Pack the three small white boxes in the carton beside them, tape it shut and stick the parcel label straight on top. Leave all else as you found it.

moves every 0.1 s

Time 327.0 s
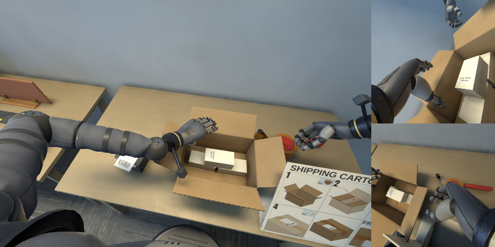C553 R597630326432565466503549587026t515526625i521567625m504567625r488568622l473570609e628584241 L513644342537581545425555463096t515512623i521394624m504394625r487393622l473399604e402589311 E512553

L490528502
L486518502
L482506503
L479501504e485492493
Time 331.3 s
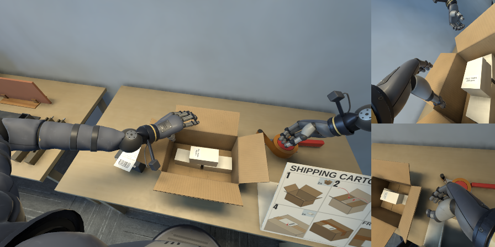C553 R584632330431566469514553584026t515526625i521567625m504567625r488568622l473570609e632562250 L495636345539581544424555466096t515512623i521394624m504394626r487393622l473398603e385579301 E512553

R494499502 L493462496502514495500e481485485
L490469495502514495500e481497478
L489479494501513497500
L487485493501512497500
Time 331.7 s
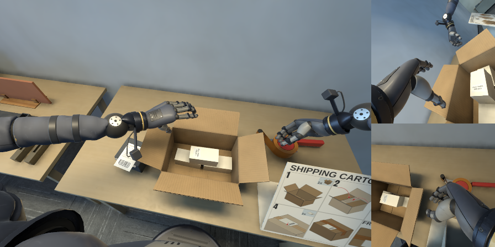C553 R582632331431567471516553583026t515526625i521567625m504567625r488568622l473570609e632562251 L492622342552577537422561483096t515512623i521394624m504394626r487393622l473398603e377576293 E512553

L482491492501511497500
L476497489501510497500e489516468
L476498487502510497500e490506474
L473498486502511496500
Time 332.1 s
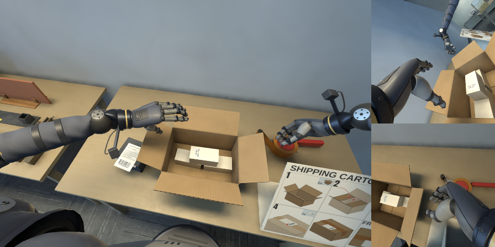C553 R582632331431567471516553583026t515526625i521567625m504567625r488568622l473570609e632562250 L483619337560574530423564497096t515512623i521394624m504394626r487393622l473398603e373583280 E512553

L465500482501514496500
L459500479502517495500
L457500478502517495500
L457501477502517495500
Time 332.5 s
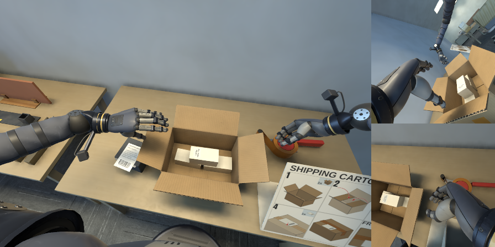C553 R582632331431567471516553583026t515526625i521567625m504567625r488568622l473570609e632562250 L467619328571569517429569516096t515512623i521394624m504394626r487393622l473398603e367578271 E512553

L457501477502518495500
L467501482501514497500
L484501491500507499500
hold
